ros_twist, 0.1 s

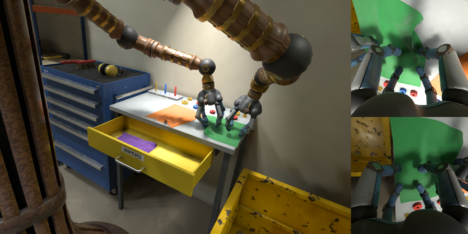R 760 -228 887, -7 21 -97, 43 89 16, 66, tips 0 -43 179, 43 0 179, 0 43 179, -42 0 179. L 718 -104 886, 10 -20 -97, -95 28 -16, 66, tips 0 43 178, 43 0 179, 0 -42 178, -43 0 178. Base. Camera -140 -637 1342, 67 62 -41, 70 -71 8

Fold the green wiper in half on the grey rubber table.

right_twist: {linear: {x: -0.005, y: 0.003, z: -0.010}, angular: {x: 0.00, y: 0.00, z: 0.00}}
right_gripper: {position: 0.066}
right_thumb: {thumb_x: 0.000, thumb_y: 0.000, thumb_z: 0.000}
right_index: {index_x: 0.000, index_y: 0.000, index_z: 0.000}
right_middle: {middle_x: 0.000, middle_y: 0.000, middle_z: 0.000}
right_ring: {ring_x: 0.000, ring_y: 0.000, ring_z: 0.000}
left_twist: {linear: {x: 0.001, y: -0.003, z: -0.013}, angular: {x: 0.00, y: 0.00, z: 0.00}}
left_gripper: {position: 0.066}
left_thumb: {thumb_x: 0.000, thumb_y: 0.000, thumb_z: 0.000}
left_index: {index_x: 0.000, index_y: 0.000, index_z: 0.000}
left_middle: {middle_x: 0.000, middle_y: 0.000, middle_z: 0.000}
left_ring: {ring_x: 0.000, ring_y: 0.000, ring_z: 0.000}
cmd_vel: {linear: {x: 0.000, y: 0.000}, angular: {z: 0.00}}
